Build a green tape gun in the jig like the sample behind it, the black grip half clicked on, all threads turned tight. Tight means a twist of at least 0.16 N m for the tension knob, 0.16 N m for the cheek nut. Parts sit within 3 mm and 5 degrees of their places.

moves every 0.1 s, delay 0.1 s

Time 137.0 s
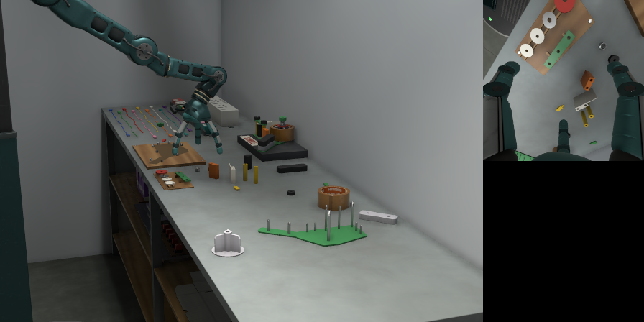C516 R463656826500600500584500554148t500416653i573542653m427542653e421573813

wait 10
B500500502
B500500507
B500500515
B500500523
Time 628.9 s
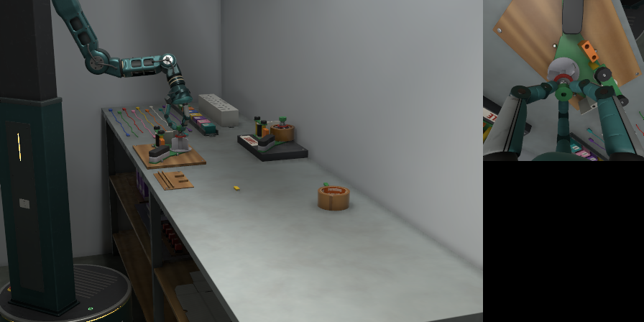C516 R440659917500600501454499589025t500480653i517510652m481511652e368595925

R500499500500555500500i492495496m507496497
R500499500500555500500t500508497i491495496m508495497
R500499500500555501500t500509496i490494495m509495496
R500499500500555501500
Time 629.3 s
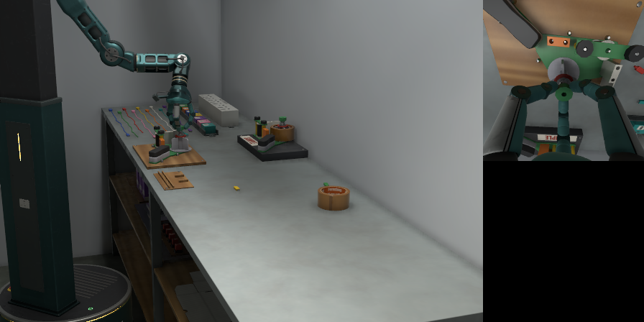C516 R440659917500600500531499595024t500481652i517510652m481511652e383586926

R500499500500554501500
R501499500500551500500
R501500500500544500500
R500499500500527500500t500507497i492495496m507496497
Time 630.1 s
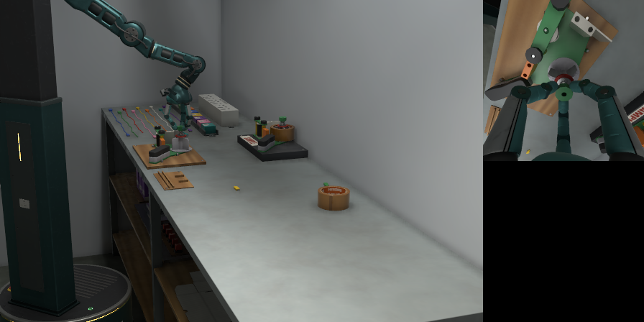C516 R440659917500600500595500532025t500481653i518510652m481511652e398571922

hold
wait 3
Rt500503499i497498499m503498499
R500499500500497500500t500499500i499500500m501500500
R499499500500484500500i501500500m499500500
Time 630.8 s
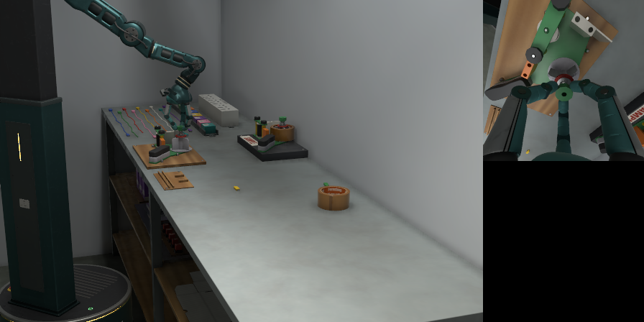C516 R440659917500600500594500534026t500480653i518511653m481511652e398572922

R499499500500469500500t500499500i501501500m498501500
R499500500500456500500t500498500i502501500
R499500500500449500500
R499499500500446500500
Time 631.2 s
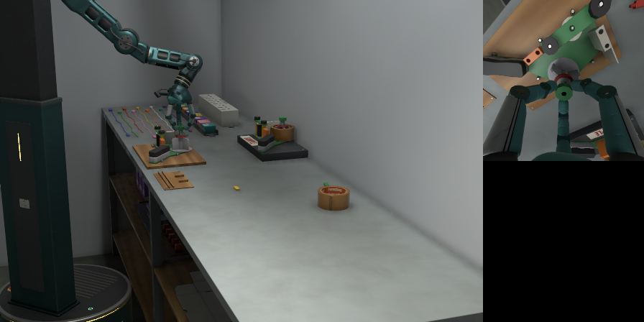C516 R440659917500600501561500579030t500478653i520512653m479512652e388582925

R500499500500446499500t500498500
R500500499500446499500m501500500
R500500500499445500500
R500500500499446500500
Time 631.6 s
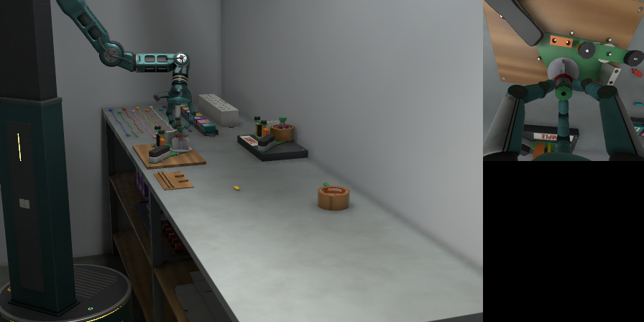C516 R440658917500600501487499599032t500476653i521512653m479512652e373593926

R500500501500446500500
R500500500500450499500
R500500500500456499500
R499501500500473499500
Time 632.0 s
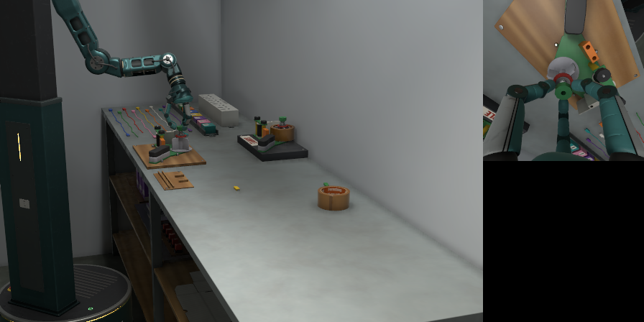C516 R441658917500600500425500566031t500476653i521512653m479512652e362599923

hold
R500500500
hold
Rt500504500i497498500m502499501
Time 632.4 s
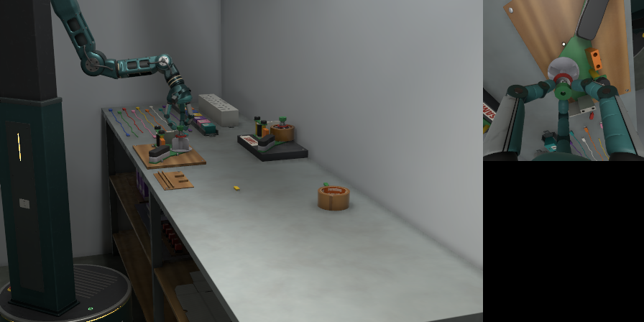C516 R440658917500600500419500559031t500476653i521512653m479512652e360599923

R500501501500500501500t500506500i495497500m503498501
Rt500506499m504498500
R501501501t500501499m505497499
R501501500500503500500t500504498i496498498m504498498
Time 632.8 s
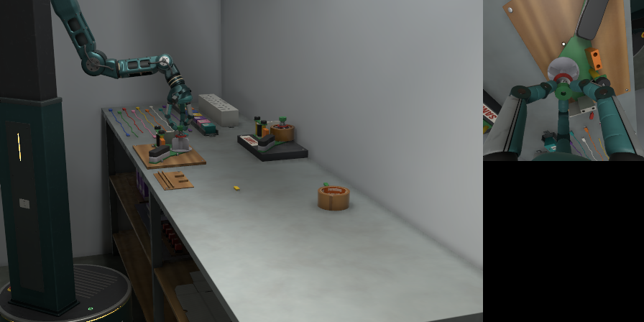C516 R441659917500600500419500559026t500479653i518510653m482511653e361599923

R501500500500516500500t500508497i492495496m508496496
R500500500500531500500t500511496i488493493m511493494
R500500500500545500500t500508497i491495496m508495496
R500500500500552500500t500508497i490494496m509495496
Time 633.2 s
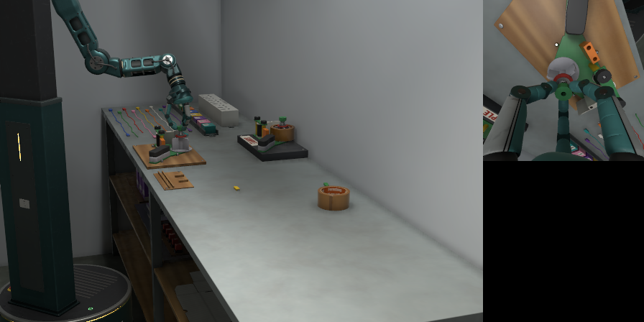C516 R440659917500600501448499586024t500480653i517510652m482510652e366597924

R500499500500555500500i491495496
R500499500500555500500i490494495m510494495
R500500500500555501500t500509496i489493494m511493494
R500500499500555501500t500510496i488493494m512493494
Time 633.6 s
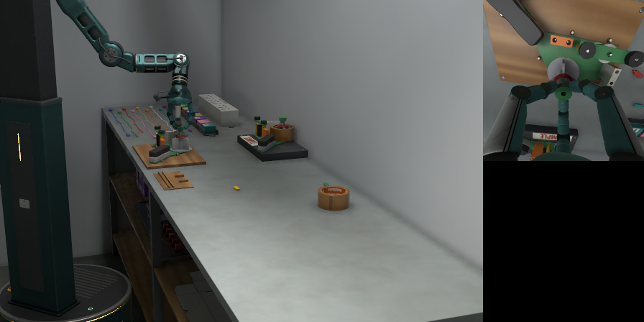C516 R440659917500600501525499597024t500480653i517510653m482510652e380588926

R500499500500556501500
R500499500500554500500
R500500500500547500500
R501500500500541500500
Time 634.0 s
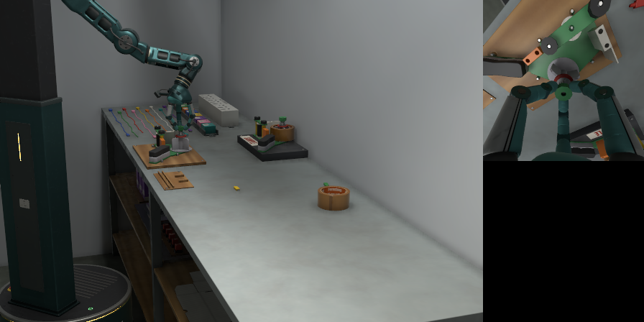C516 R440659917500600500584500554023t500480653i517510652m482510652e394576924

R501500500500529500500
R500500499500515500500t500509497i489494495m511494495
Rt500508497i491495496m509495496
Rt500507497i492495496
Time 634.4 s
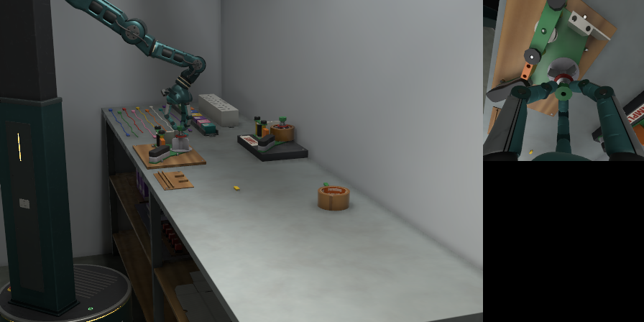C516 R440659917500600500596500529024t500480653i517510653m482510652e399569921

hold
Rt500503499i496498498m504498498
Rt500500501i499500500m501500500
R499499500500491500500t500499500i501500500m499500500
R499499500500475500500t500499500i501501500m499501500
R499500500500459500500t500498499i502501499m498501499
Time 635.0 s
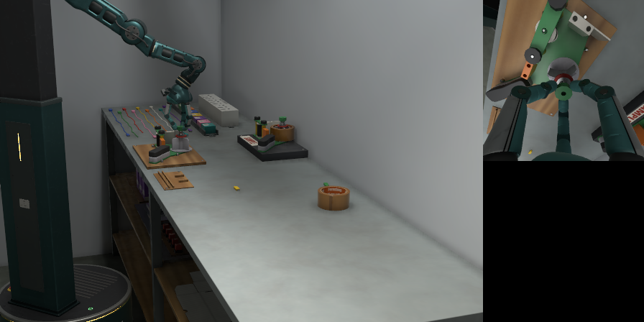C516 R440659917500600500593500538027t500479653i519511653m480511653e396574923

R500500500500449500500t500497500i502501500m498501500
R499500500500445500500i502501500m498501500
R499500500500443500500t500498500
R500500500500443500500m501500500
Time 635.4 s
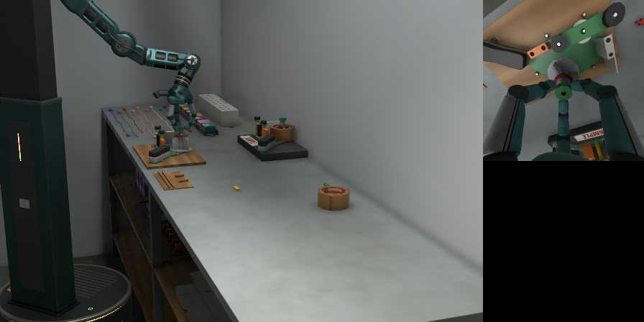C516 R440659917499600501544499590032t500476653i521512653m478512653e383586926

R501500500500443499500
R501500500500443499500t500501500
R500500500500443499500
R500500500500445499500
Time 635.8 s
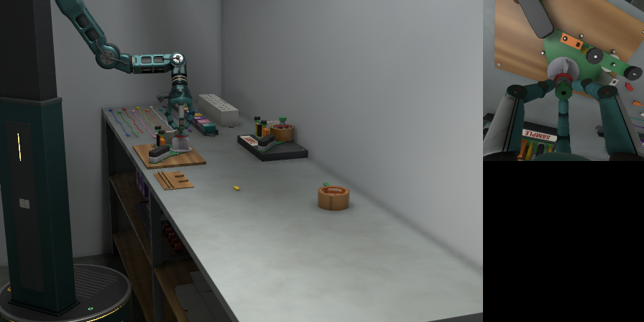C516 R441659917499600501463499593032t500476653i521512653m479512653e368596925

R499501501500449499500
R499501501499462499500
R500500500499482499500
R500500500500495500500
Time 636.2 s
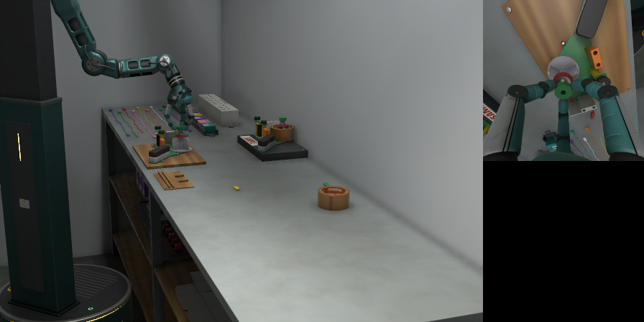C516 R441659917500600500416500554032t500476653i521512653m479512653e360599922

hold
hold
hold
hold
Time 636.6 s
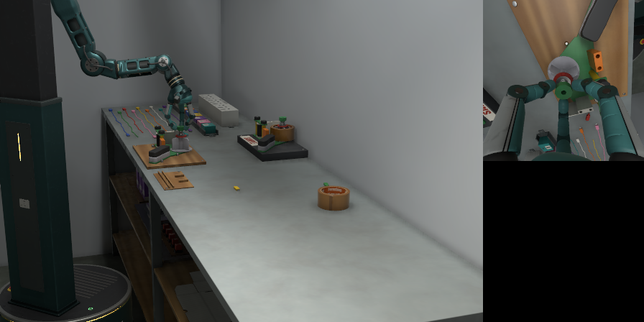C516 R441659917500600500415500552032t500476653i521512653m479512653e360599922

hold
hold
R499501500
hold
hold
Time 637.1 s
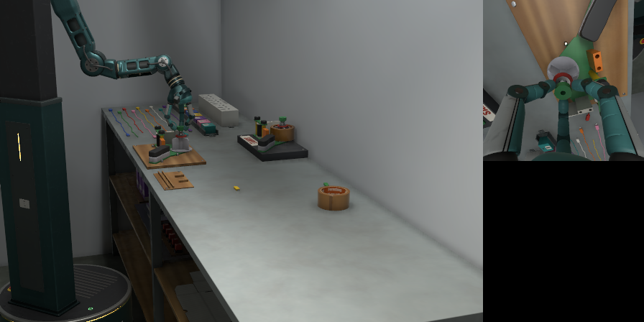C516 R440659917500600500415500553032t500476653i521512653m479512653e360599922

hold
Rt500506500i495497500m505497500
R501500499
Rt500501499i495497500m505497500
R501500499500503500500t500504498i496498498m503498498
R501500499500516500500t500507497i492496496m507496496
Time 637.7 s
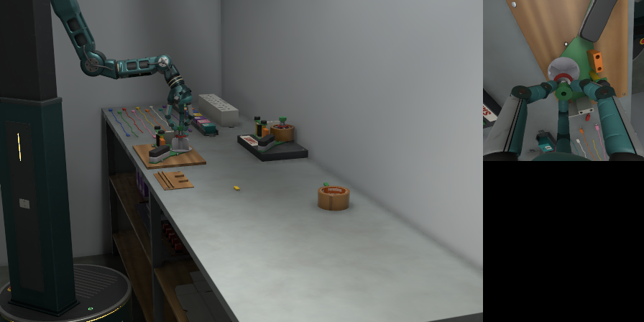C516 R441659917500600500415500553026t500478653i519511654m482510653e360599922

R501500499500532500500t500510496i489494494m510494494
R500499500500545500500t500508497i491495496m509495496
R500499500500552500500
R500499500500555500500i491495496m509495496
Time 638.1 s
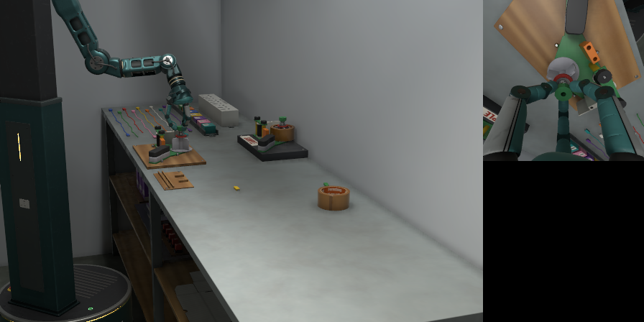C516 R441659917500600501451499587024t500480653i518510653m482510652e368596925

R499499500500555500500t500508497i490494495m511494495
R499499500500555501500t500509496i489494494m512493494
R499499500500556501500i488494494
R500499500500556501500
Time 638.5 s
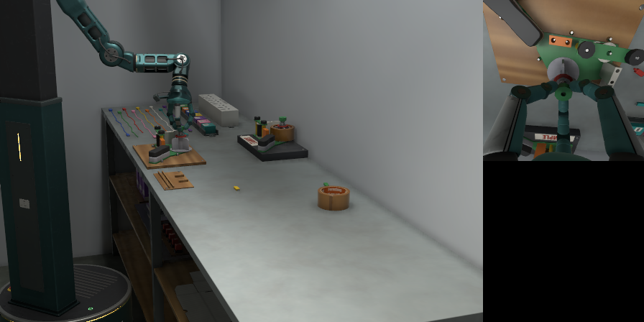C516 R440659917500600501528499596024t500480652i517510652m482510652e383586926

R500499500500555500500
R500499500500551500500
R501500500500544501500
R500500500500527501500
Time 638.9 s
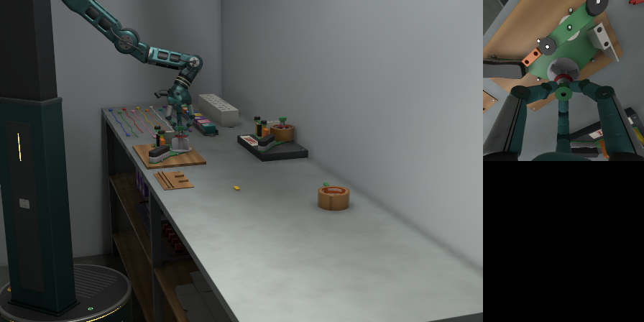C516 R440659917500600500586500551024t500480652i517510652m482510652e397572923

R500499500500511500500
hold
hold
hold
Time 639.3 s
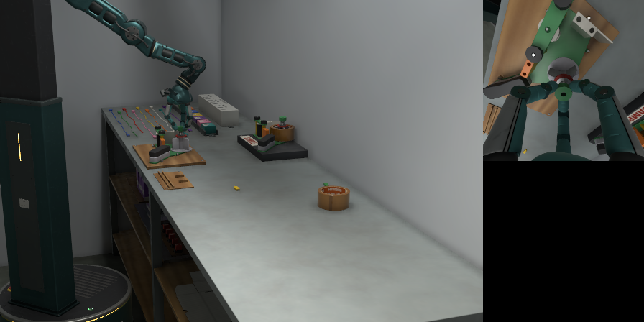C516 R441659917500600500594500535024t500480652i517510652m482510652e399570922

Rt500506498i492496496m508495496
Ri492496496
Ri491496496m509495496
Ri491496496
Ri491496496
Ri491496496
Ri491497496
Rt500503499i495498498m505497498
Rt500499500i499500500m501500500
R499499500500491500500i501500500m499500500
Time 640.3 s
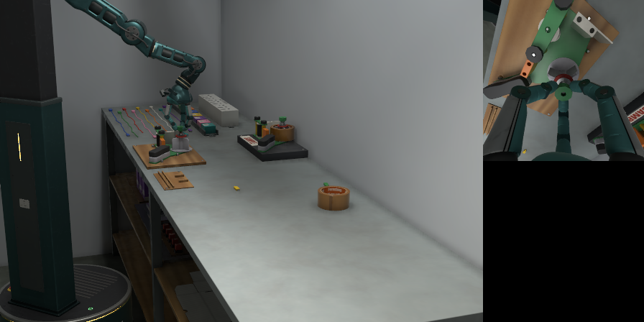C516 R441659917500600500593500536025t500480653i518510653m482510653e399570922

R499499500500475500500t500499500i501501500m499501500
R499499500500461500500t500498500i502501500m498501500
R499499500500451500500t500498500i502501500
R500500500500446499500m498501500
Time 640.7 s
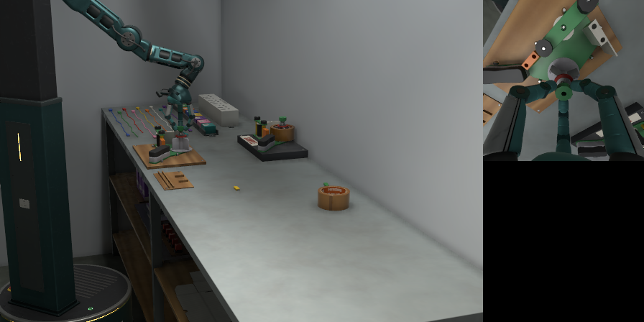C516 R440659917500600501572500569030t500477653i520511653m480512653e389581925

R500500500500444499500
R500500500499444500500t500499500m500500499
R500500500499443500500
R500500500500444500500
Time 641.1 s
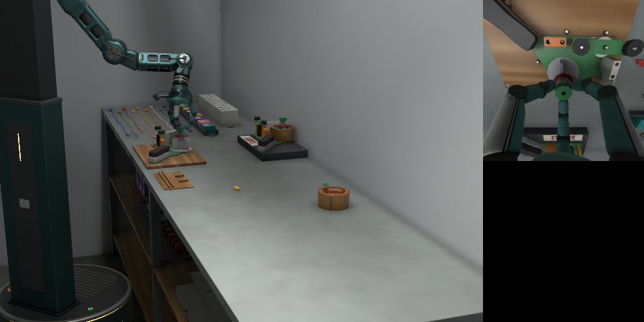C516 R441659917499600500500500600032t500476653i521512653m479512652e374592926

R500500500500444500500t500500499
R500500500500446499500
R500500500500450499500
R500500500500463499500
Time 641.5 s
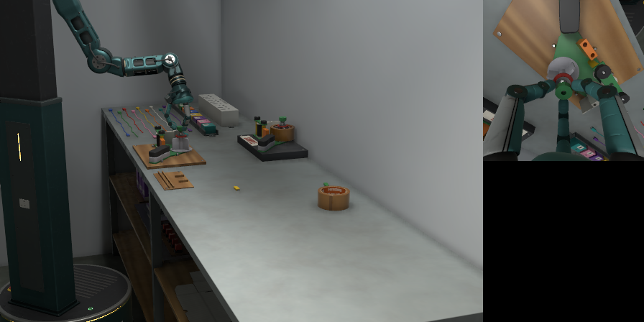C516 R441659917499600500428500570032t500476652i521512653m479512652e362598923

R500500500500482499500
hold
hold
hold
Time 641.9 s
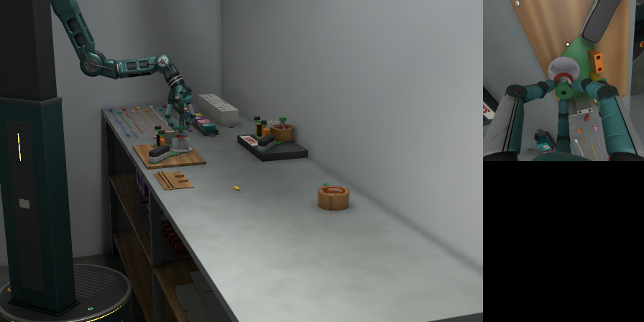C516 R441659917500600500413500550032t500476652i521512653m479512652e360599922

hold
R499501500
hold
R499501500
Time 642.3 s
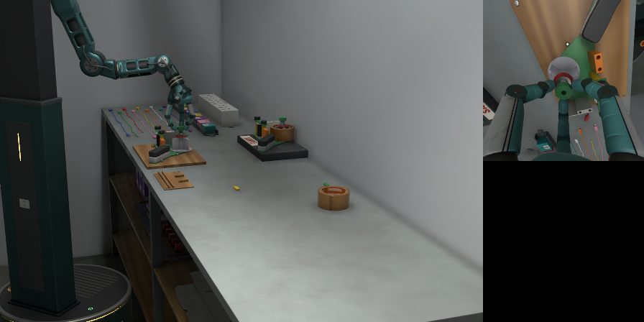C516 R441659917500600500414500550032t500476652i521512653m479512652e359599922

hold
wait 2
Rt500504500i495497499m503498500
hold
R501500500t500504500i495497499m503498500
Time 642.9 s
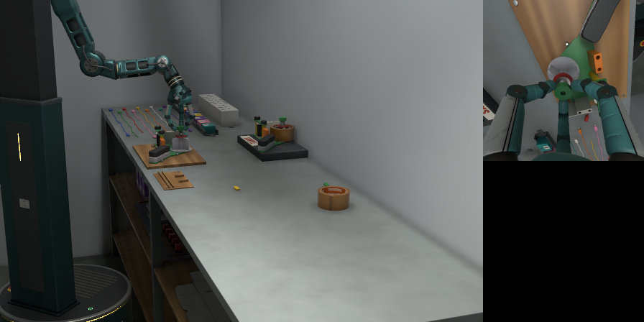C516 R441659917500600500414500550027t500478652i519511653m481511652e359599922

R501500500500502501500t500499500i500500499m504498500
R501500500500516501500t500501500i498499499m501500500
R501500500500532500500t500505498i493496497m504497498
R501500499500545500500t500508497i491495496m507496496
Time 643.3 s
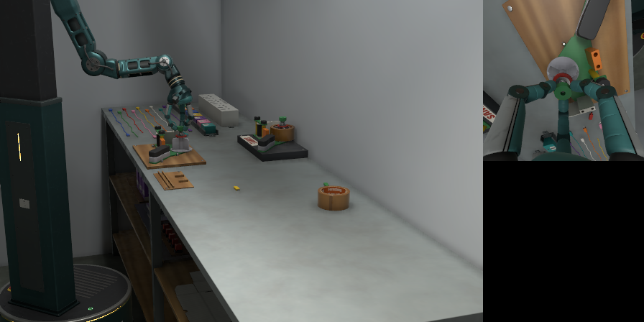C516 R441659917499600500427499568026t500478653i518510652m482510652e362598923

R500500499500551500500t500507497
R500499500499555500500t500507497i492495496m508495496
R499499500499556500500t500508497i491494496m509495496
R499499500500555500500t500509496i490494495m510494495
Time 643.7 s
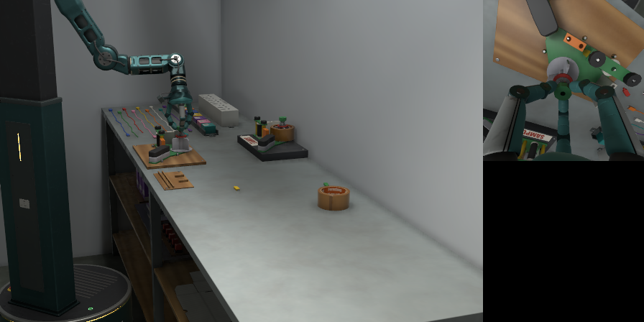C516 R441659917500600500495500600024t500479652i517510652m482510652e375592926

R499499499500555501500
R499499500500555501500
R499499500500554500500i490494496
R500500500500551500500
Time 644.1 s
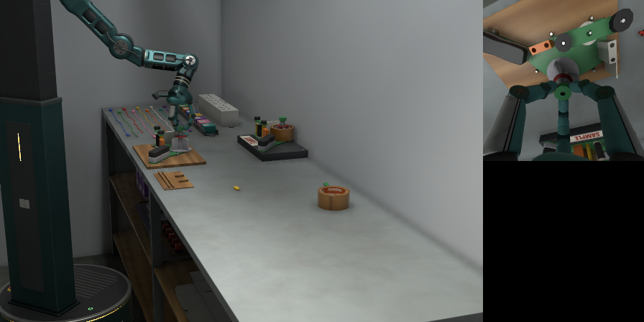C516 R440659917500600500567500574024t500479652i517510652m483510652e389581925

R501500500500545501500
R501500500500528501500
R500500500500511500500t500508497i492495496m508495496
Rt500506498i494496497m506496497
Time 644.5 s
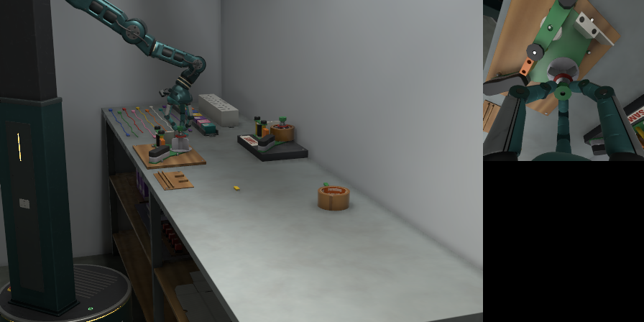C516 R441659917500600500592500539024t500479652i517510652m483510652e400569922

Ri494496497m506496497
Rt500505498i495496498m505496498
Rt500502499i498498499m502498499
R500500500t500499500i501500500m499500500
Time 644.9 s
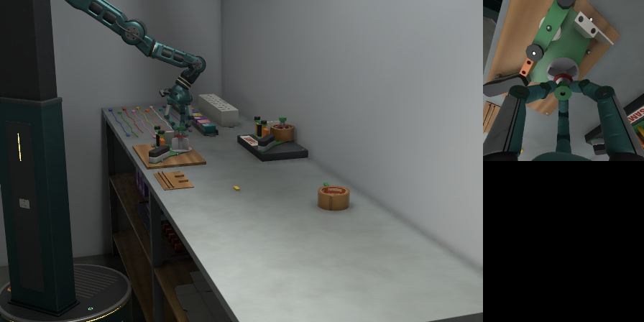C516 R441659917500600500592500539025t500479652i517510652m482510652e399570922

Rt500499500
Rt500498500i501501500m499501500
hold
R500500500500498500500
R499500500500486500500
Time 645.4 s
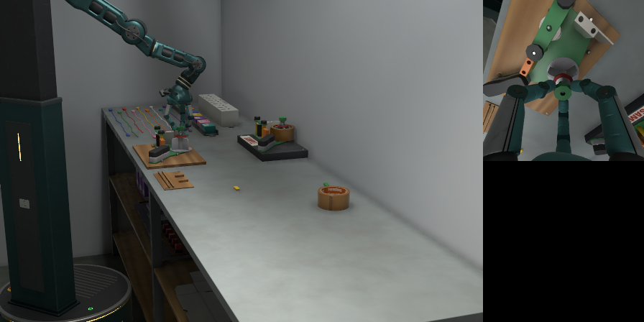C516 R441659917500600500592500540029t500476652i519511652m481511652e399570922

R499499500500470500500t500501500
R498499500500457500500
R499499499500450499500
R499500499500446499500
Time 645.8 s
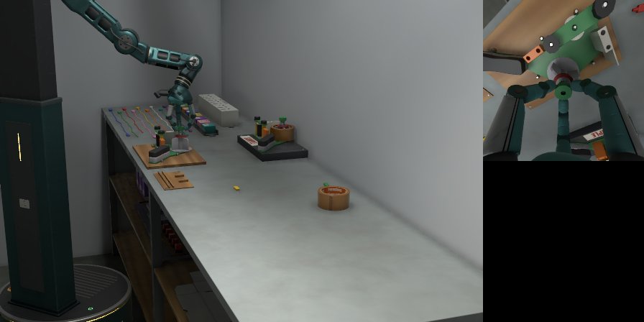C516 R441659917500600501557499582029t500477652i519511653m481511652e387582925

R500500500499445500500i501501500
R500500500499445500500
R501500500500445500500
R500500500500446500500
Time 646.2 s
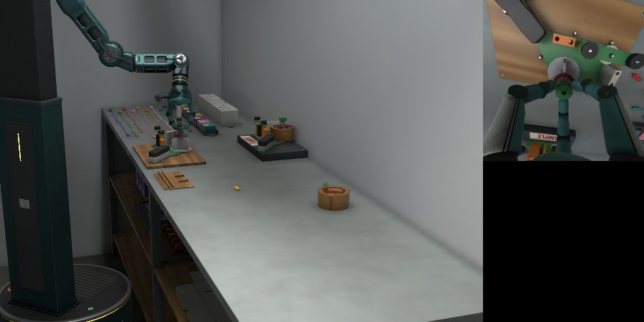C516 R441659917499600500481500598030t500477652i520512653m480511652e373593926

R500500500500446500500t500499500m499500500
R499500500500449499500
R499500500500455499500
R499500500500471499500
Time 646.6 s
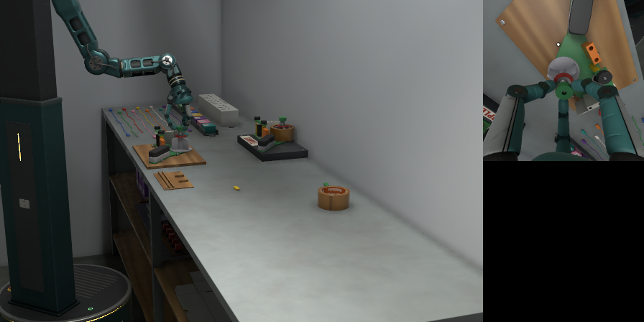C516 R441659917500600500420500561031t500476652i521512653m480512652e361599923

hold
hold
R500501500m499500500
Rt500502500i498499500m501499500
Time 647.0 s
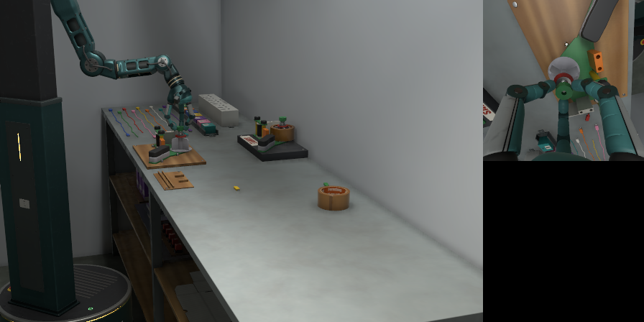C516 R441659917500600500415500552031t500476652i521512653m480512652e359599922

R499501500t500505500i495497500m504498500
Rt500505500
Rt500505500i499500500m501499500
R500501500500502501500t500503498i496498497m503498498
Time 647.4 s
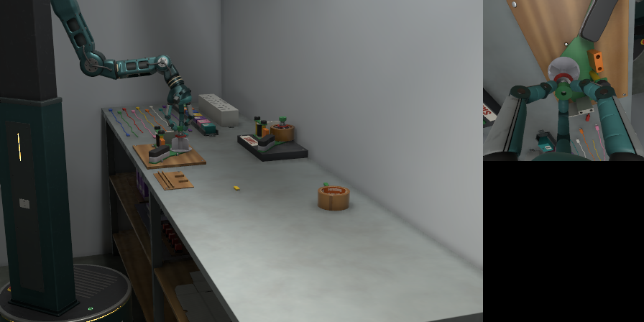C516 R440659917500600500415500552026t500480653i519511653m481511653e359599922

R500501500500514501500t500506497i491495495m508495496
R500500500500530501500t500508496i488493494m511493495
R500499500500543500500m511494495
R499499500499551500500
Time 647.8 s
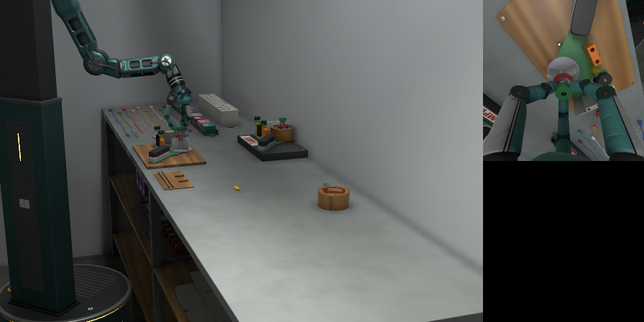C516 R440659917499600501440499580024t500480652i518510652m482510652e365597924

R499499500499554500500
R500499500500555500500
R499500500500555500500
R499499500500555500500
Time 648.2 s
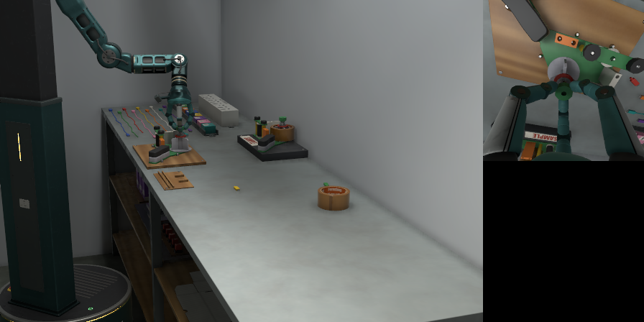C516 R440659917500600500514500599024t500480652i518510652m482510652e378590926

R499499500500555501500
R499500500500555501500
R500500501500551501500
R501500501500545500500
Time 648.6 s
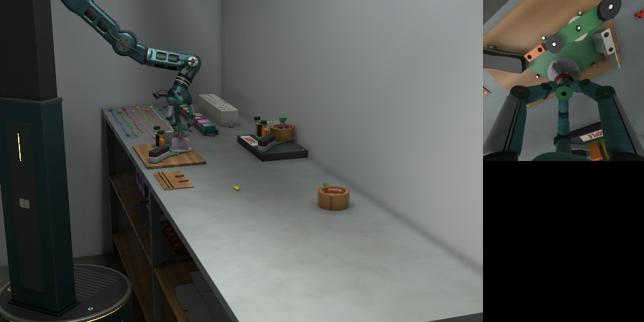C516 R440659917500600500580500561024t500480652i518510652m482510652e393577924

R501500500500529500500
R500500500500512500500
hold
hold
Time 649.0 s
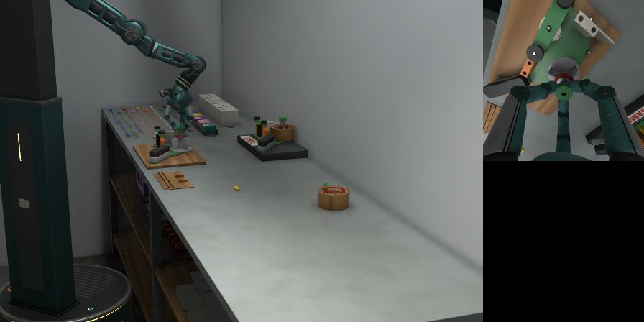C516 R440659917500600500593500538024t500480652i518510652m482510652e399571922

hold
Rt500506497i491495496m508496496
R499500500500498500500t500502499i497498499m503498499
R499500500500484500500t500499500i501500500m499500500
R499499500500468500500t500499500
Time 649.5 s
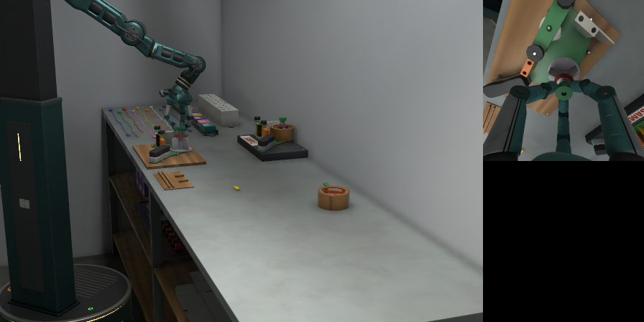C516 R440659917500600500591500541025t500480652i518511652m482510652e396573923

R498499500500455500500t500498500i501501500m499501500
R498500499500449500500m499501500
R499500499500446500500
R500499500500445500500i500500499
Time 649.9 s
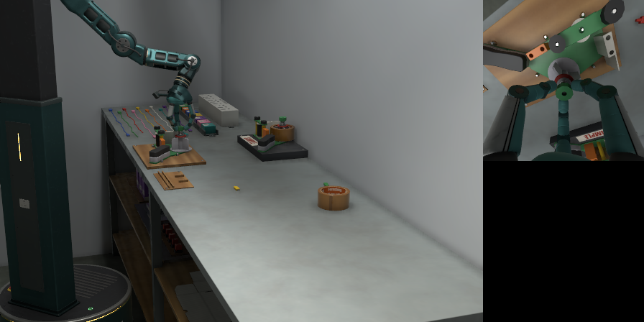C516 R440659917500600501547500588029t500478652i520512653m480512652e383586926

R501500500500445500500t500499500
R500500500500445499500
R500500500500445499500
R500500500500445499500
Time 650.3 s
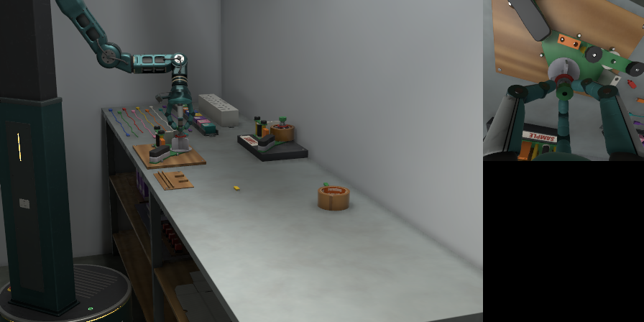C516 R440659917499600501470499595030t500477652i520512652m480512652e368595925

R500500500500449500500
R499501500500456499500
R500501500500473499500
R500500500t500499500i500500501
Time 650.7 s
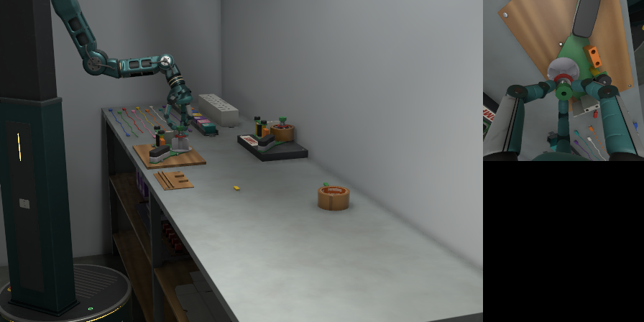C516 R440659917500600500417500555031t500477652i520512652m479512652e360599922

hold
R499500500500500500500
hold
hold
